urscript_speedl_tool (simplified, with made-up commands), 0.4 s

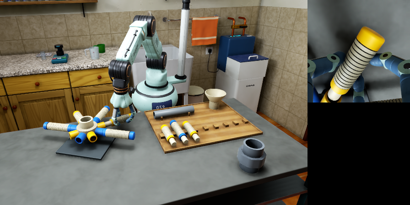R -157 523 892, -7 99 10, 52 12 -85, 40, tips 0 -31 147, 22 14 145, -24 14 146. Base. Camera 594, -1 44 90, 100 2 0

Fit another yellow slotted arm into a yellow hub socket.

speedl(in_tool([-0.060, 0.000, 0.001, 0.00, 0.00, 0.00]), a=5)
rq_move(215)
set_thumb([0.000, -0.002, 0.002])
set_index([-0.013, 0.005, -0.005])
set_middle([0.010, 0.010, 0.000])
set_base([0.000, 0.000, 0.002])
